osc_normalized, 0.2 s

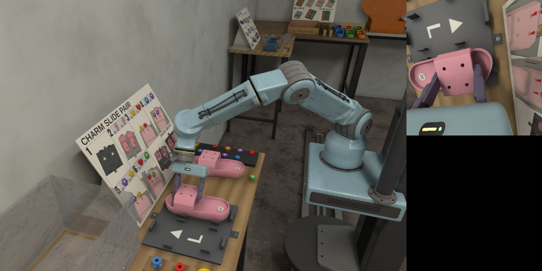R 558 485 65, -2 53 -85, 100 0 -2, 59. Base. Camera 272 1150 673, 26 -82 -50, -95 -30 0

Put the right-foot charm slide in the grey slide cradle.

[0.001, -0.006, -0.002, 0.000, 0.000, 0.000, -0.39, 0.000, 0.000, 0.000]
